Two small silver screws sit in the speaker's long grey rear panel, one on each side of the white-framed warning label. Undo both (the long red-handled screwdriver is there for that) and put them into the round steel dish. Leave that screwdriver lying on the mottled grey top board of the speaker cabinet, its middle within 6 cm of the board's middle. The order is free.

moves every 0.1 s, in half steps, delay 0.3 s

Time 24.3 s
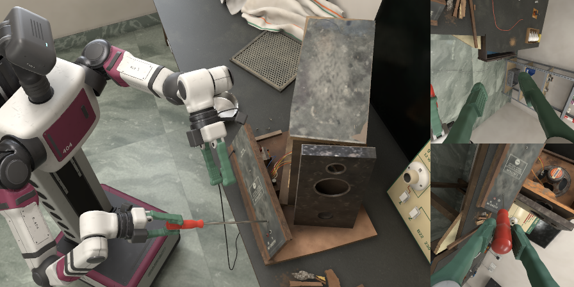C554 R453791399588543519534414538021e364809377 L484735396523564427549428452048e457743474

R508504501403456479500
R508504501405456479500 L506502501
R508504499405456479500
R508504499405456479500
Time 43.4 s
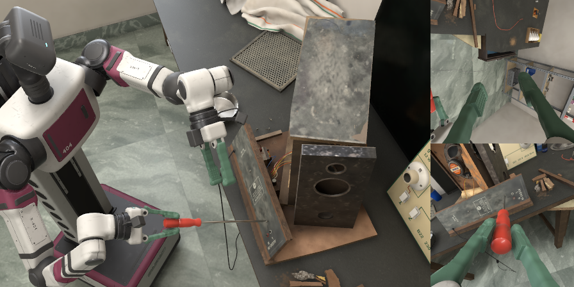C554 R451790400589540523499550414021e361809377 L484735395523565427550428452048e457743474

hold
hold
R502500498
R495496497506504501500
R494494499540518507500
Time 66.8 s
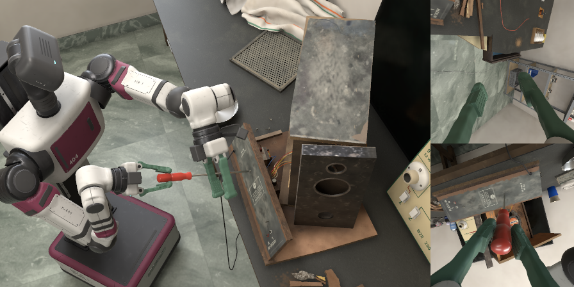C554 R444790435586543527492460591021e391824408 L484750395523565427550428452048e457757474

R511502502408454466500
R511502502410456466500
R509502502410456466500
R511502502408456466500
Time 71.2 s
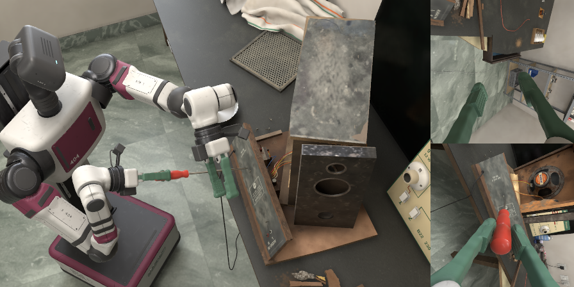C554 R443787435583546533556435449021e394818398 L485750396523565427550428452048e457758474

R500500502
hold
hold
R500506498
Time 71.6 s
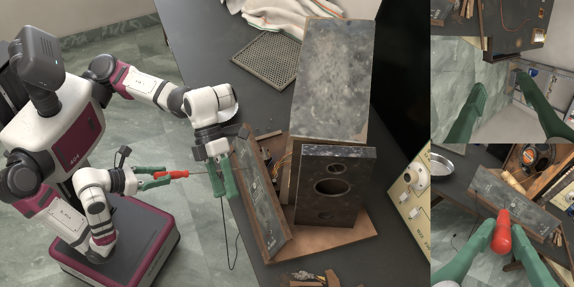C554 R443787435583544535547479414021e392819397 L485750396523565427550428452048e457758474

R499512496
R500514498
R502510500
R504508501
R507506503
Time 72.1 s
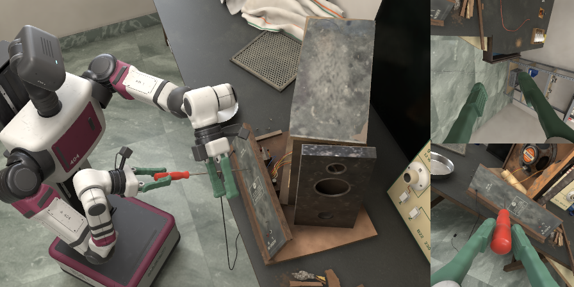C554 R443788434583544535547479415021e391821397 L485750396523565427550428452048e457758474

R509504504
R511504504
hold
hold
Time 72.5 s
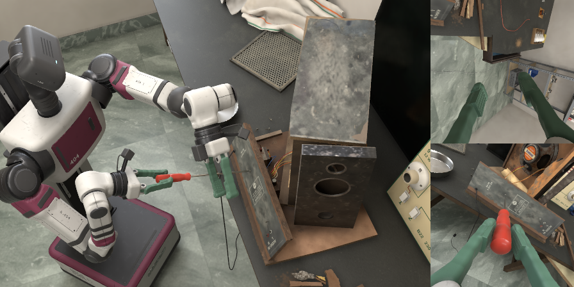C554 R444790434583544535547478415021e389823400 L485750396523565427550428452048e457758474

hold
R511504504461482487500
R511504504422462472500
R513504502408456466500
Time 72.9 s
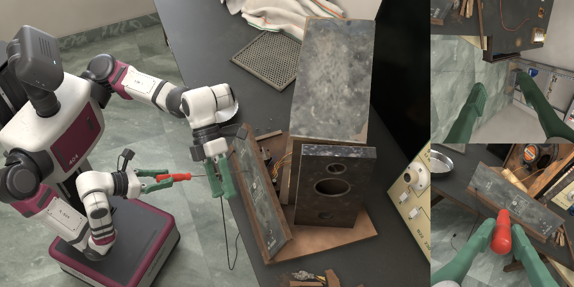C554 R444791435583544535547478415021e389824401 L484750395523565427550428452048e457758474

R513504502406454467500
R513504502406454467500
R513504502406454467500
R513504502406454467500 L506502501
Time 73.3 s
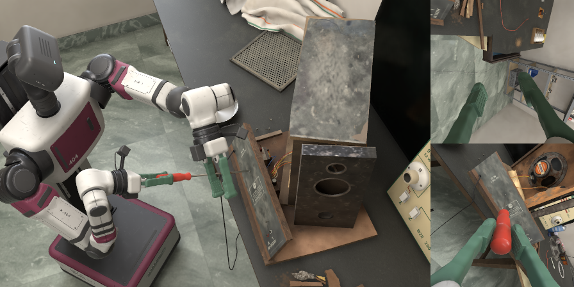C554 R444791435583546532556436447021e391823403 L484750396523565427550428452048e457758474

R513504502406454467500
R513504502406454467500
R513504502406454467500
R513504502408454466500
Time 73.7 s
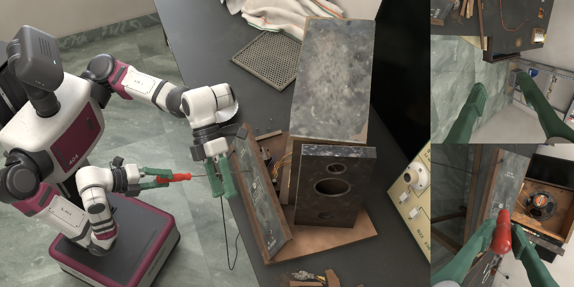C554 R444791434584546529541412523021e392823405 L484750396523565427550428452048e457758474

R513504502406454467500
R513504502406454467500
R513504502406454467500
R513504504406454467500
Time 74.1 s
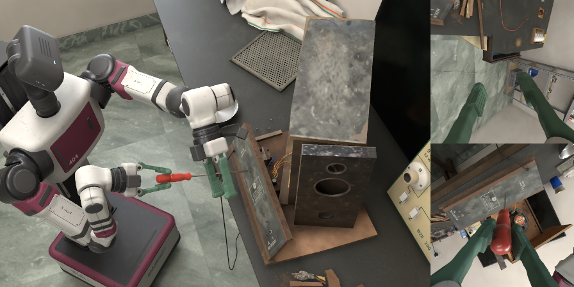C554 R444791434586543526502446584021e390825408 L484750396523565427550428452048e457757474

R513502504406454467500
R513504504406454467500
R513504502406454467500
R513504502406454467500
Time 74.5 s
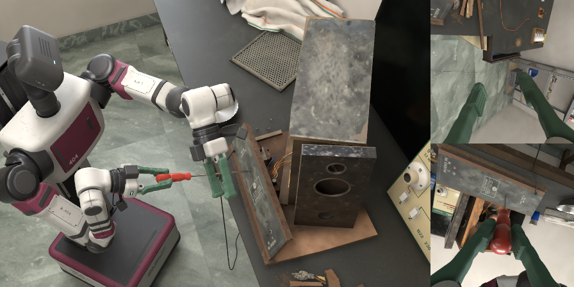C554 R444790434588540527464517592021e388827409 L484750395523565427550428452048e457757474

R513504502406454467500
R513504504406456467500
R513504504406456467500
R513504502406456467500
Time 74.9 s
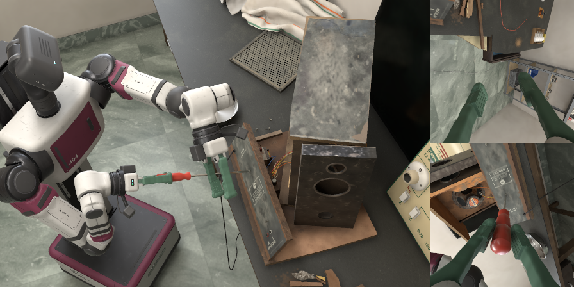C554 R444790434588537531453578540021e386828406 L484750395523565427550428452048e457757474

R513504502406454465500
R513504502406454465500
R513502504406456465500
R513502504406456465500
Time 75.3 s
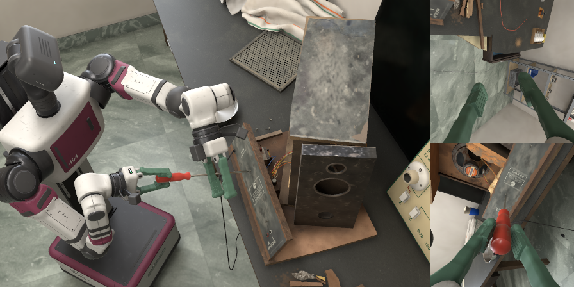C554 R443790435586538534475590464021e386827404 L484750396523565427550428452048e457757474

R511502504413458467500
R504500499445474480500
R497496496487494496500
R495494497537518511500
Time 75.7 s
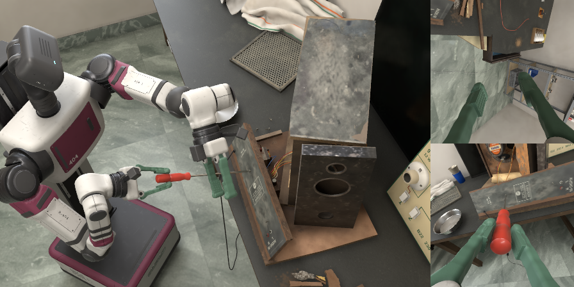C554 R443790435584541535516544412021e387825401 L484750395523565427550428452048e457757474

R496494499574538525500
R496496499589544532500
R498498500592544534500
R500498500592546534500
